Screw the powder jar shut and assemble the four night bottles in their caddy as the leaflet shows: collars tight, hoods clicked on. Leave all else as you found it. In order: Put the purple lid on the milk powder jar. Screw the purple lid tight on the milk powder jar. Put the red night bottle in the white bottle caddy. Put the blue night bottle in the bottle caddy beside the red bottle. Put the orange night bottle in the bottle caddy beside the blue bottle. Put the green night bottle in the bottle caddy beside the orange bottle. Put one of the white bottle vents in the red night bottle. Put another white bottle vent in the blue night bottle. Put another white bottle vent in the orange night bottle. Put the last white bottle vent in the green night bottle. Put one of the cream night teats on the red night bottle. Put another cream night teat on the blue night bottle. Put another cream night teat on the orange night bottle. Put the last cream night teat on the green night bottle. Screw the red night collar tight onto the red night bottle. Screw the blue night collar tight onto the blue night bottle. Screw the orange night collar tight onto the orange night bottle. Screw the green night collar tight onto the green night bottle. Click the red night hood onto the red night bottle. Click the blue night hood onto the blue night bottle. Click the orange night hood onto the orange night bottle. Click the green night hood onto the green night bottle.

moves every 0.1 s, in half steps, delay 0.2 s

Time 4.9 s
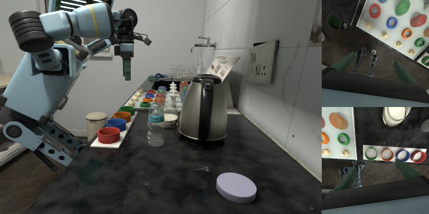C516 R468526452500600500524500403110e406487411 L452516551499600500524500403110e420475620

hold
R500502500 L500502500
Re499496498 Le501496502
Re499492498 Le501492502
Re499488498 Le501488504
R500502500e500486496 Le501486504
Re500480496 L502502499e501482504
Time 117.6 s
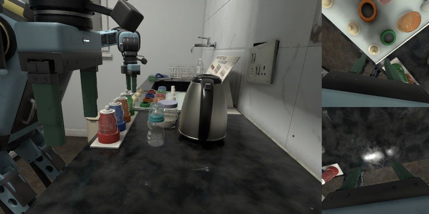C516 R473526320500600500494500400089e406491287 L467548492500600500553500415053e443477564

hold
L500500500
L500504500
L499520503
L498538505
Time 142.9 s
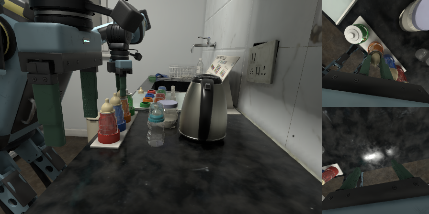C516 R473526320500600500494500400089e406492287 L465540437500600500554500416025e475464511

hold
hold
L500500500500500500515
hold
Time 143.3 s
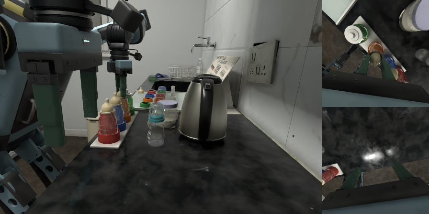C516 R473526320500600500494500400089e406492287 L465540437500600500554500416031e475464511

hold
hold
hold
hold
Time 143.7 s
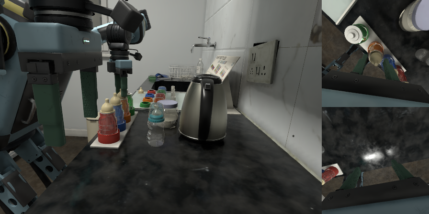C516 R473526320500600500494500400089e406492287 L465540437500600500554500416046e475464511

L500478500e493482503
L501456504
L501442519
L501442540500500500506
L502464570
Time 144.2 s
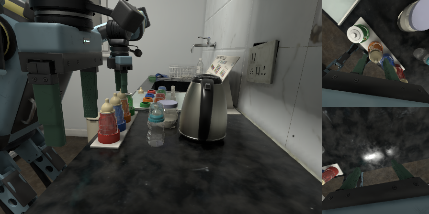C516 R473526320500600500494500400089e406492287 L466536437500600500553500416046e474461512

L503492595e463508598
L503510606e455518605
L503516606e450530603
L504520604e443536602
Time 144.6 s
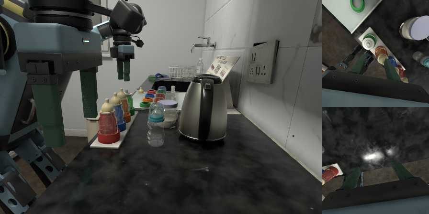C516 R473526320500600500494500400089e406492287 L466528452500600500553500415052e467459529

L505520606e435542596
L505520606e426544591
L502520604e419546583
L502520604502500499500e414550572
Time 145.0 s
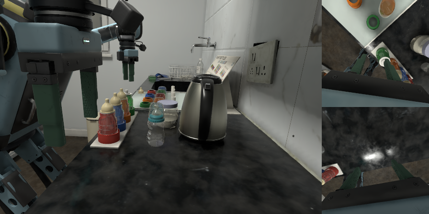C516 R473526320500600500494500400089e406492287 L467532475500600499553499415052e455467551

L505520606e408552566
L505520606
L505518606
L505518606
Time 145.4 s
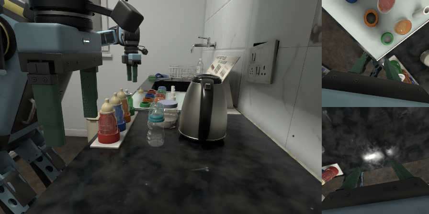C516 R473526320500600500494500400089e406492287 L468536498500600499553499415052e435478569

L505520607
L505520606
L505518606
L505518607
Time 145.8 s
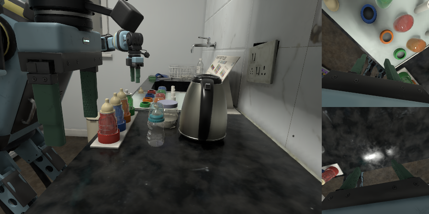C516 R473526320500600500494500400089e406492287 L468540521500600499553499415052e415490577

L505520607504498499500e446530500
L505520606e459526499
L507518605502500499500e469520497
L504518599
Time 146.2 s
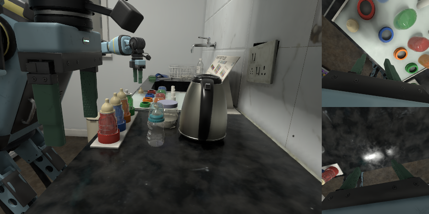C516 R473526320500600500494500400089e406492287 L469545544500600499554499416052e400498578

L504514588
L505512567
L503506546
L502502523
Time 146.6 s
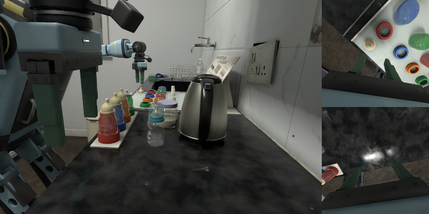C516 R473526320500600500494500400089e406492287 L470549565500600499553499415052e394501578

hold
hold
L500500500
L500504500
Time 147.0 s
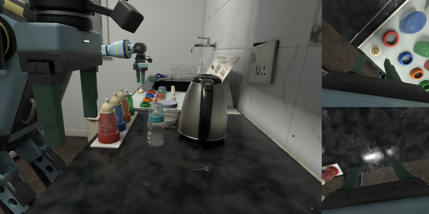C516 R473526320500600500494500400089e406492287 L470550571500600499553499415052e393501578

L502520499
L504538499
L502552499e502506499
L500554500e504510499
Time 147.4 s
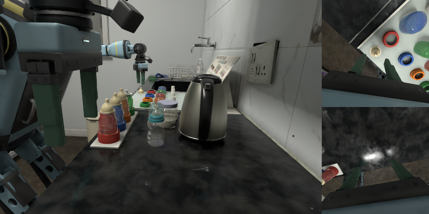C516 R473526320500600500494500400089e406492287 L471551571500600500553500416052e393501578

L500544500
L500532500
L500518500
hold
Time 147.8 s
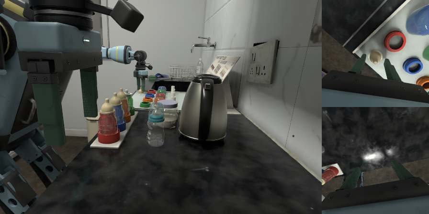C516 R473526320500600500494500400089e406492287 L471562571500600500554500416052e394502578

L500500500
L500500500500500500469
hold
hold
hold
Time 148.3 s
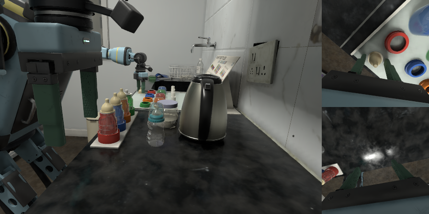C516 R473526320500600500494500400089e406492287 L471564571500600500554500416052e394502578

hold
hold
hold
L499478498
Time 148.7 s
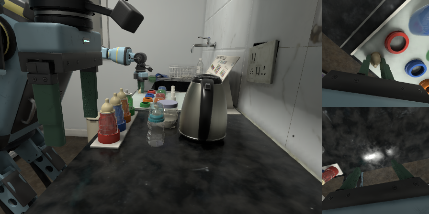C516 R473526320500600500494500400089e406492287 L471564571500600500554500416028e394502578

L500456494
L500442472500500500495
L499436447
L498444423
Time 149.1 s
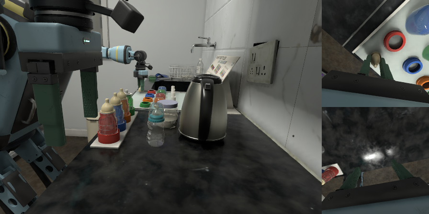C516 R473526320500600500494500400089e406492287 L471560571500600500554500416026e393501578

L496460407
L497472398e532492500
L498480396
L497482394
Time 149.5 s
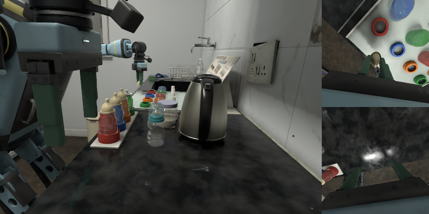C516 R473526320500600500494500400089e406492287 L470548555500600500554500416025e396499578

L496484392
L497482394
L497484394
L497484394
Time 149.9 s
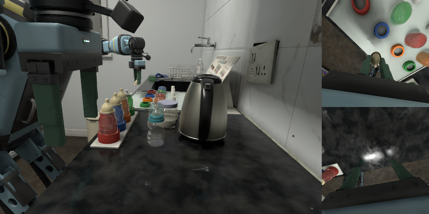C516 R473526320500600500494500400089e406492287 L469544532500600501554501416025e407494578

L497484394e590452471
L497482394e592444462
L496482392e596440450
L496482392496500501500
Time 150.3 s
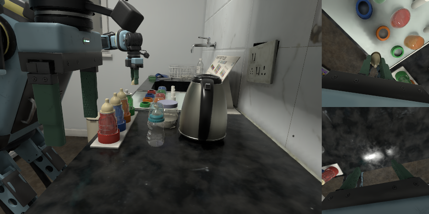C516 R473526320500600500494500400089e406492287 L468540509500600501554501416025e426485574

L499482393
L499482393
L499482393e581454410
L497484400e567454407
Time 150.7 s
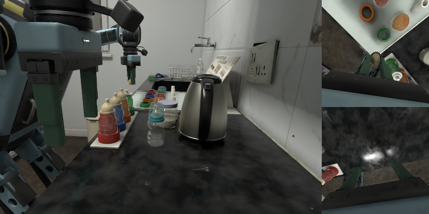C516 R473526320500600500494500400089e406492287 L467536486500600501554501416025e447473560

L497486411
L499488432
L499492453
L500496478
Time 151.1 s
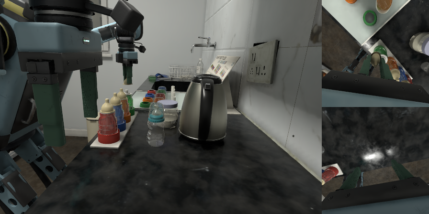C516 R473526320500600500494500400089e406492287 L467533465500600501554501416025e462464541

hold
L500500500
hold
L500504500
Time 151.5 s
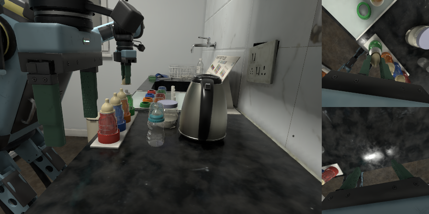C516 R473526320500600500494500400089e406492287 L467532458500600500554500416025e465462535

L500516500
L501530502
L501532502
L500528500
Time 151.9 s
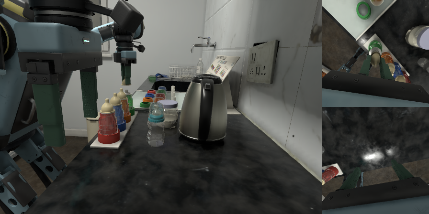C516 R473526320500600500494500400089e406492287 L467533458500600500554500416025e466463535

L499522498
L500518500
L500512500
Le499494498
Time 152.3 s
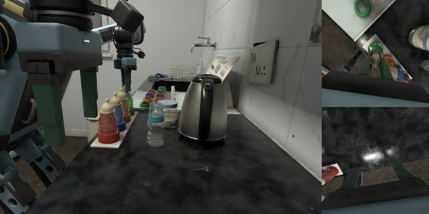C516 R473526320500600500494500400089e406492287 L467539458500600500554500416025e468467534

hold
hold
L500502500500502500510
L500502500500502500506
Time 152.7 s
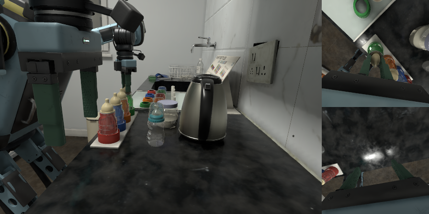C516 R473526320500600500494500400089e406492287 L467541458500600500554500416025e468466534

L500500500500500500513
hold
hold
hold
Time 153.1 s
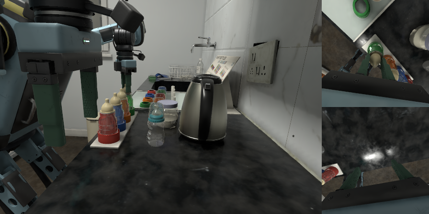C516 R473526320500600500494500400089e406492287 L467541458500600500553500415031e468466534

hold
hold
hold
hold
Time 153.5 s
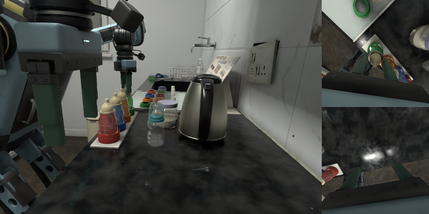C516 R473526320500600500494500400089e406492287 L467541458500600500553500415047e468466534

hold
hold
L500486500
L500470500
L500458500
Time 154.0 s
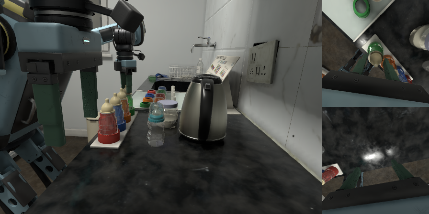C516 R473526320500600500494500400089e406492287 L467541459500600500553500415047e468466534

L500454500
L500458500
L500470500
L500484500
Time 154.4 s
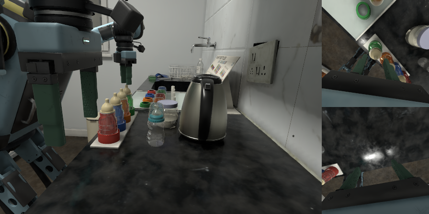C516 R473526320500600500494500400089e406492287 L467531458500600500553500415047e466463535

hold
hold
hold
B497501498
B487504491
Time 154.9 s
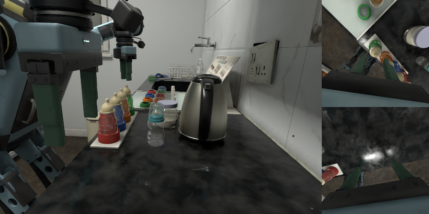C516 R473526320500600500494500400089e406492287 L467528458500600500553500415047e465461535

B473508482
L491498504500500500500 B460512474
B450516467
B445518463
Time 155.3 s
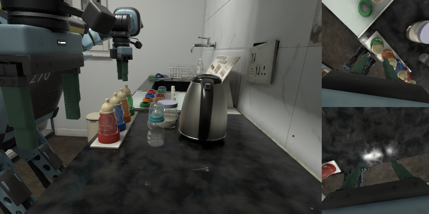C516 R463526319499600500490500400089e397492288 L461529458500600500550500413047e462461535

B444518463
B447517465
L502500499 B453515469
B463511475
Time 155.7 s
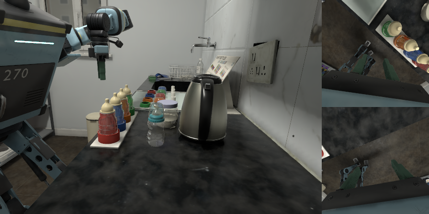C516 R425526321500600500480500402089e359492297 L439528459500600500540500409047e450461535

B476507483
B490503492
hold
hold
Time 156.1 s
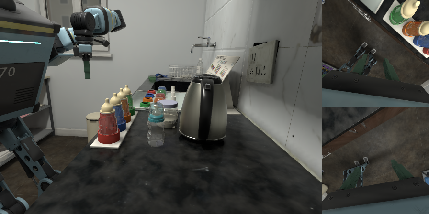C516 R403525324500600500473500404089e332492305 L425528461500600500534500406047e441461536

hold
hold
hold
hold
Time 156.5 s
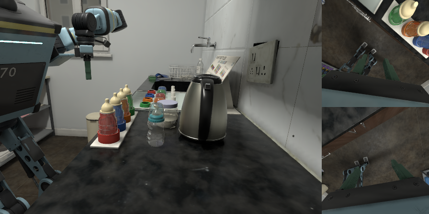C516 R404526323500600500473500404089e331492305 L427528460500600500534500406047e441461535

hold
R513500516500498494483 L501482502500494500500
R525500535500496485500 L503468507500484500529
R537502550500496478500 L516470530500464500500
